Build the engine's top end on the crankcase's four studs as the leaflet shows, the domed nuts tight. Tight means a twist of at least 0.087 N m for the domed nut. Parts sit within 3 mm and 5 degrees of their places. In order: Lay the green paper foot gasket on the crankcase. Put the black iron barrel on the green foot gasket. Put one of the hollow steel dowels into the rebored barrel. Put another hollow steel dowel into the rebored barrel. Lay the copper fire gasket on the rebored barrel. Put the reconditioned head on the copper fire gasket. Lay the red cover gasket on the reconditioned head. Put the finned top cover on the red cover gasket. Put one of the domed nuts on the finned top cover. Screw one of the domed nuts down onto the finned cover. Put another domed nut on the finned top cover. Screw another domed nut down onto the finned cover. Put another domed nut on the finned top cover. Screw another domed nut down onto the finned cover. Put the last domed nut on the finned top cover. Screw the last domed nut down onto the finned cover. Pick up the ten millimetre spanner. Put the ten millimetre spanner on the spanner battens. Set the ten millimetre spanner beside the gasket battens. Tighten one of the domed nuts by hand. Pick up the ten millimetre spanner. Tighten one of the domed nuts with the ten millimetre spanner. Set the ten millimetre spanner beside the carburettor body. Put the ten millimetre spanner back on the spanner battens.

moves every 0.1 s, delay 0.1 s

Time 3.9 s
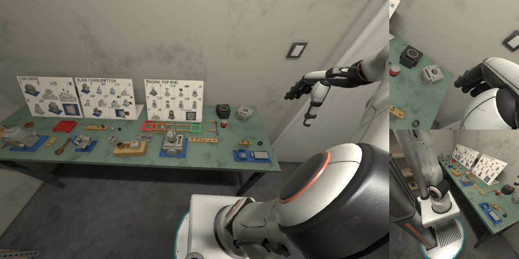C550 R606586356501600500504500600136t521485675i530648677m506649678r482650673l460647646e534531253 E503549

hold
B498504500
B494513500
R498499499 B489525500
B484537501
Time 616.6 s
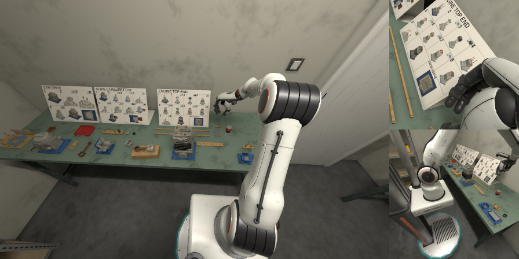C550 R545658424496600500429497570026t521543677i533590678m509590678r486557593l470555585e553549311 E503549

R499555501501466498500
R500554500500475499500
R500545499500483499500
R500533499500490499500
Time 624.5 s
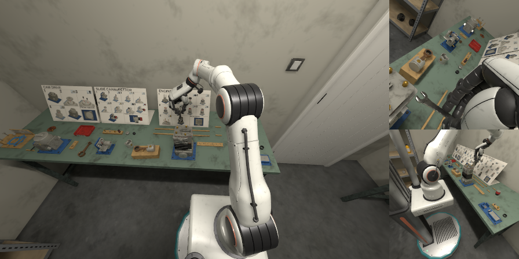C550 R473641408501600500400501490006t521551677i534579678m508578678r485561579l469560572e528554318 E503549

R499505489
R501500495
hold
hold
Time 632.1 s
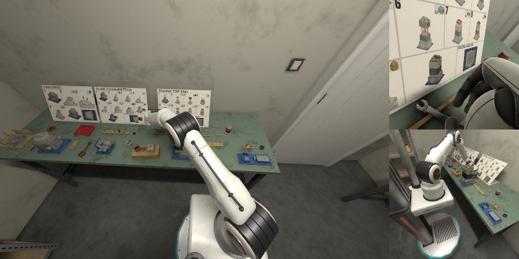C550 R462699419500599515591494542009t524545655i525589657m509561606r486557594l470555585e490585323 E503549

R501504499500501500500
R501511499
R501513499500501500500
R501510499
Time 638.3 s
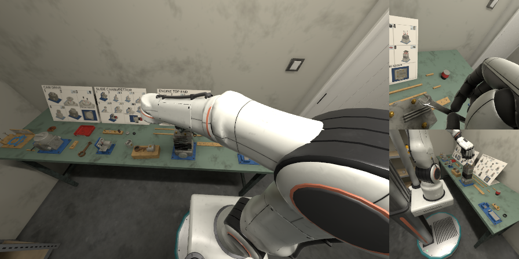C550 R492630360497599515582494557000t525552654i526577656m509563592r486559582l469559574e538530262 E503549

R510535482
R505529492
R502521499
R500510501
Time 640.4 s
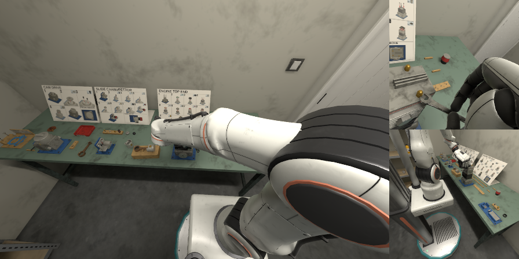C550 R495649353497599512583496556000t525553654i526577657m509563592r486560581l469559574e536530264 E503549

R499500500505498493500
R500500500506497492500
R500500500505497492500
R501500499504498494500
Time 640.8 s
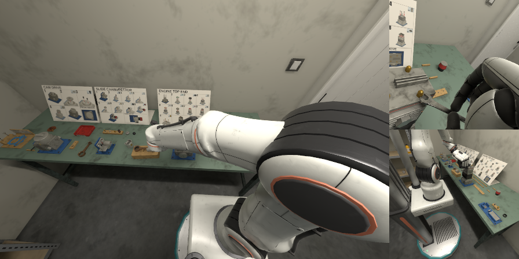C550 R495649353506598518580485558000t525553654i526577657m509563592r486560581l469559574e533531266 E503549

hold
R501500500501500499500
hold
hold
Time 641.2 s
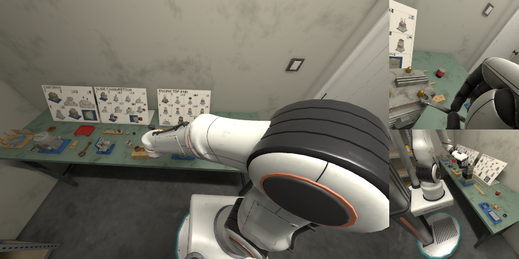C550 R495649354511597522578478559000t525553654i526577657m509563592r486560581l469559574e531531267 E503549

R500499501501499500500
R499499502502499500500
R499500503
R500500504
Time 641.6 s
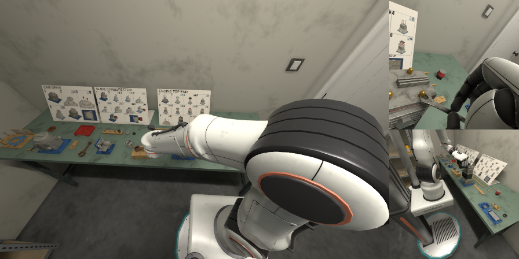C550 R495649354511597524577477559000t525554654i526578657m509563592r486560581l469559574e530531268 E503549

R500499504
R500499504
Rt501502499i501496498
hold
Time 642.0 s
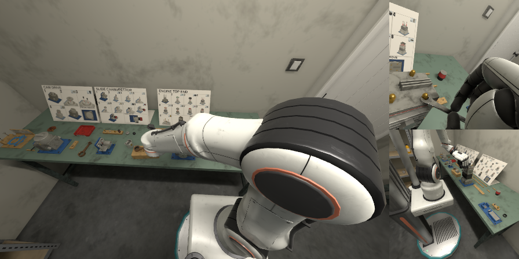C550 R494649356511596524577476559000t525554654i526578657m509563592r486560581l469559574e529532269 E503549

R501499500
hold
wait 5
R500499500500501500500
R499499500500502500500
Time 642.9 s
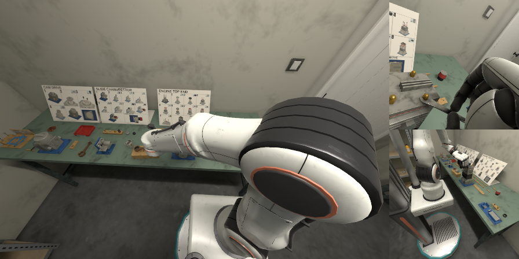C550 R494649356511596524578476559000t525553654i526577657m509563592r486560581l469559574e529532269 E503549

R498499499500504500500
R498499499500504500500
R499500499500504500500
R499499500500503500500
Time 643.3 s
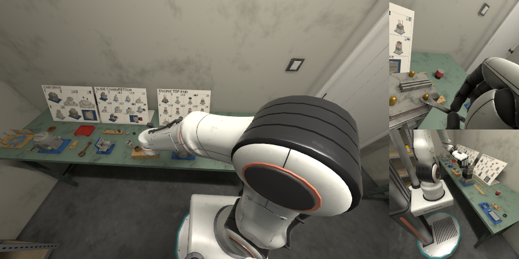C550 R493649356513596523580476554000t525553654i526577657m509563592r486560581l469559574e527532270 E503549

R500499500
hold
hold
R500500499500502500500
R499500499500503500500
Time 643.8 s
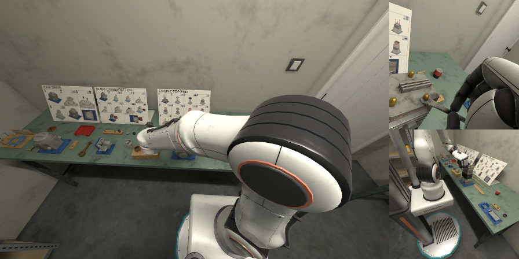C550 R493649356513596523582476553000t525553654i526577657m509563592r486560581l469559574e526532271 E503549

R499500499500503500500
R500499499500503500500
R500499499
R501499499500501500500
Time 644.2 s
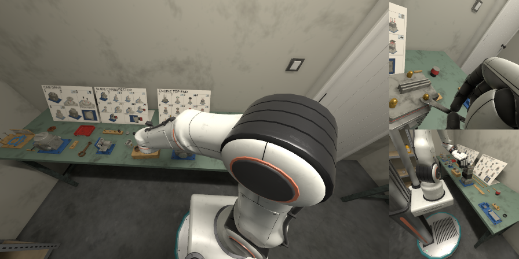C550 R493649355514596522584476549000t525553654i526577657m509563592r486560581l469559574e524533272 E503549

Rt500502500i501495498
hold
hold
R500500499500502500500
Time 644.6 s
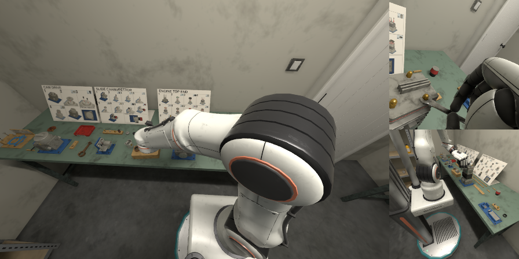C550 R493649355515596522584476548000t525553654i527577657m509563592r486560581l469559574e524533272 E503549

R499500499500503500500
R499499499500503500500
R500499499500503500500
hold
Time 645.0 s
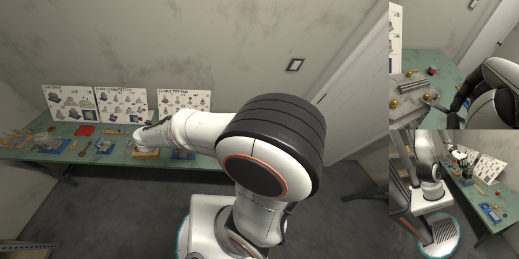C550 R492649355516596522586476545000t525553655i527577658m509563592r486560581l469559574e523533273 E503549

hold
hold
R500499499500502500500
R499499499500503500500
R499499499500503500500
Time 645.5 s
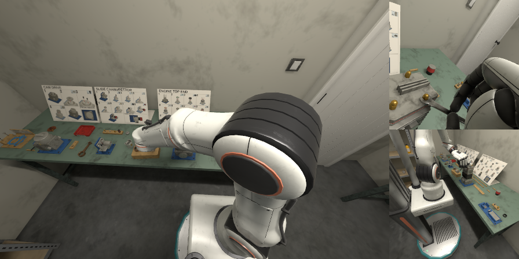C550 R492649355516596521587476543000t525552655i527577658m509563592r486560581l469559574e522534274 E503549

R499499499500503500500
hold
hold
hold
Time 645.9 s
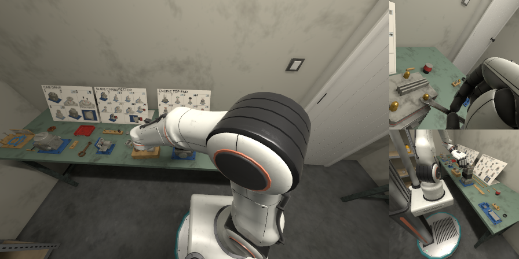C550 R491649354517596520589476540000t525552655i527577658m509563592r486560581l469559574e520534275 E503549

R499500499500503501500
R498500498500507500500
R497499499500507500500
R497499499500506500500
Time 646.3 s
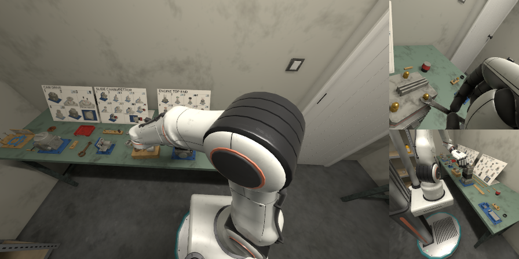C550 R490649354518596520591476535000t525552655i527577658m509563592r486560581l469559574e518535276 E503549

hold
hold
hold
R500499499500504500500
